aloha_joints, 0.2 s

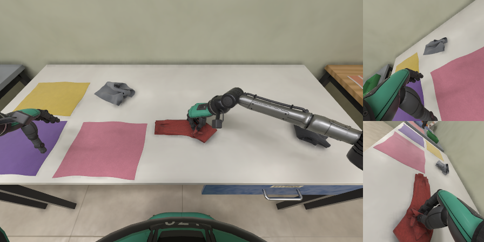R joints 60 41 -79 92 79 -45 -23, 477 -60 832, -1 -1 -100, 40 92 -1, 1, tips 16 37 125, 21 53 126, 4 53 125, -13 47 121, -28 50 110. L joints -29 48 35 126 47 -69 18, 375 438 938, 0 -1 -100, -98 -18 0, 96, tips 15 12 123, 21 -106 124, 4 -106 125, -12 -107 122, -28 -105 102. Torso joints 309. Base. Head 0 49. Camera 104 0 1358, 61 0 -79, 0 -100 0
[-0.514, 0.830, 0.616, 2.193, 0.828, -1.211, 0.315, 1.00, 0.015, 0.012, 0.123, 0.021, -0.106, 0.124, 0.004, -0.106, 0.125, -0.012, -0.107, 0.122, -0.028, -0.105, 0.102, 1.048, 0.718, -1.387, 1.604, 1.371, -0.778, -0.393, 0.01, 0.016, 0.037, 0.125, 0.021, 0.053, 0.126, 0.004, 0.053, 0.125, -0.013, 0.047, 0.121, -0.028, 0.050, 0.110, 0.309, 0.000, 0.000, 0.000, 0.001, 0.850]

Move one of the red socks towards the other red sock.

[-0.514, 0.830, 0.616, 2.193, 0.828, -1.211, 0.315, 1.00, 0.015, 0.012, 0.124, 0.021, -0.106, 0.124, 0.004, -0.106, 0.126, -0.012, -0.107, 0.121, -0.028, -0.105, 0.102, 1.049, 0.719, -1.387, 1.605, 1.371, -0.779, -0.393, 0.13, 0.016, 0.028, 0.124, 0.021, 0.067, 0.125, 0.004, 0.069, 0.125, -0.014, 0.069, 0.123, -0.030, 0.070, 0.111, 0.309, 0.000, 0.000, 0.000, 0.001, 0.850]
